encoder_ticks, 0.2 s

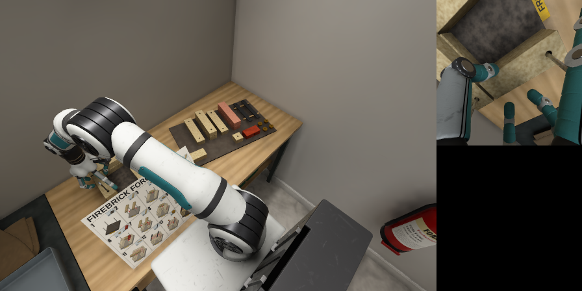R joints -20 55 75 0 51 -70, 669 224 121, 0 0 -100, 0 100 0, 58, tips 0 -37 147, 113 -36 129, 22 30 147, -22 30 146, -113 -37 129. Torso joints 781. Base. Camera -3 136 899, 43 -43 -79, -70 -71 0
1819,2669,2900,2047,2624,1256,58,0,-37,147,113,-36,129,22,30,147,-22,30,146,-113,-37,129,781,0,0,2048

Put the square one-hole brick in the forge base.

1831,2606,2925,2047,2664,1284,58,0,-37,147,113,-36,129,22,30,147,-22,30,146,-113,-37,129,781,0,0,2048
